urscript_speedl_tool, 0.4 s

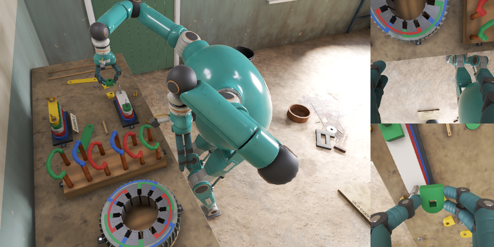R -329 687 974, 0 100 0, -99 0 -17, 28, tips 0 -23 145, 12 23 147, -12 22 146. L 2 575 491, 0 100 0, -25 0 97, 126, tips 0 75 145, 12 -74 147, -12 -74 147. Base. Camera 846, 2 70 71, 100 -3 0

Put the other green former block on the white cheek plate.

speedl(in_tool([-0.029, -0.019, 0.001, -0.01, 0.00, -0.47]), a=5) # right
rq_move(228) # right
set_thumb([0.000, 0.000, 0.000]) # right
set_index([0.000, 0.000, 0.000]) # right
set_middle([0.000, 0.000, 0.000]) # right
speedl(in_tool([0.000, 0.000, 0.000, 0.00, 0.00, 0.00]), a=5) # left
rq_move(0) # left
set_thumb([0.000, 0.000, 0.000]) # left
set_index([0.000, 0.000, 0.000]) # left
set_middle([0.000, 0.000, 0.000]) # left
set_base([0.000, 0.000, 0.000])
